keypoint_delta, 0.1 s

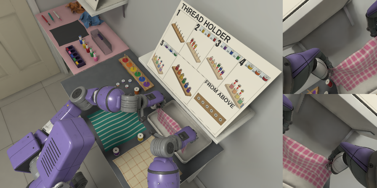R 202 899 372, 26 95 17, 80 -31 52, 1, tips 16 41 123, 21 57 124, 4 58 124, -13 54 121. L 92 898 538, 26 95 17, -79 32 -52, 0, tips 15 -42 122, 21 -56 125, 5 -59 124, -12 -55 122. Base. Camera 1081, 0 83 56, 100 0 0

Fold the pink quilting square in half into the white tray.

R506514502503499501496502497t500501500i500499499m500501500r500500500 L507513504494503494502501499t500498499i500502499m500500500r500500500 B500500500
